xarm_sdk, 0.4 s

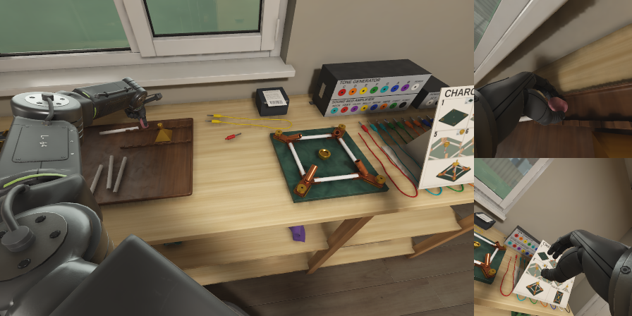R 511 -288 291, 58 27 -77, 69 32 64, 28, tips 13 19 105, 20 59 105, 5 60 105, -8 34 55, -18 33 50. L 481 711 34, 0 0 -100, -35 -94 0, 28, tips 13 -18 105, 20 -59 105, 5 -59 105, -8 -34 56, -18 -33 51. Base. Head 32 48. Camera 120 43 549, 57 35 -74, 53 -85 0
right.set_servo_cartesian([511.2, -287.9, 291.1, 139.9, -0.1, 114.8])
right.set_gripper_position(297)
right.move_thumb(12.9, 18.9, 104.8)
right.move_index(19.8, 59.4, 105.3)
right.move_middle(5.1, 60.0, 105.3)
right.move_ring(-8.2, 34.0, 55.5)
right.move_little(-18.1, 32.8, 49.7)
left.set_servo_cartesian([480.8, 711.2, 33.9, -179.9, 0.0, -20.5])
left.set_gripper_position(299)
left.move_thumb(12.8, -18.5, 104.5)
left.move_index(19.9, -59.4, 105.3)
left.move_middle(5.5, -59.4, 105.3)
left.move_ring(-7.9, -33.6, 55.5)
left.move_little(-18.2, -32.8, 50.6)
base.move(0.0, 0.0, 0.0)
head.move(32.1, 48.0)

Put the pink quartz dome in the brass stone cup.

right.set_servo_cartesian([511.1, -288.0, 291.1, 139.8, -0.1, 114.8])
right.move_thumb(13.0, 19.0, 104.9)
right.move_index(19.7, 58.9, 105.2)
right.move_ring(-8.3, 34.0, 54.9)
right.move_little(-18.0, 32.9, 49.7)
left.set_servo_cartesian([480.7, 711.2, 31.5, -179.9, 0.0, -20.5])
left.set_gripper_position(176)
left.move_thumb(12.8, -22.9, 104.5)
left.move_index(19.9, -51.9, 105.3)
left.move_middle(5.5, -53.1, 105.3)
left.move_ring(-8.0, -33.6, 55.6)
left.move_little(-17.5, -32.8, 50.4)
